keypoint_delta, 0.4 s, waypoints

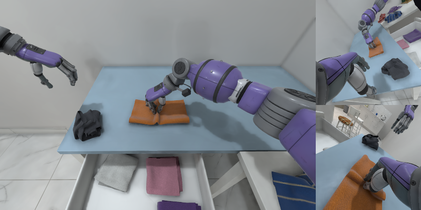R -10 439 393, 0 100 1, -100 0 -1, 3, tips 15 34 125, 22 52 126, 4 51 126, -13 47 122. L -351 292 393, 0 100 0, -96 0 -26, 60, tips 15 -9 124, 21 -84 125, 4 -84 125, -13 -85 122. Base. Head 0 46. Camera 1279, 0 72 70, 100 0 0

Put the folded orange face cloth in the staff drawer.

R500495500497500498506500498t503537483i496479490m501489495r500500500 L500500500504501502496501500t500500500i500500500m500500500r500501500 E500501
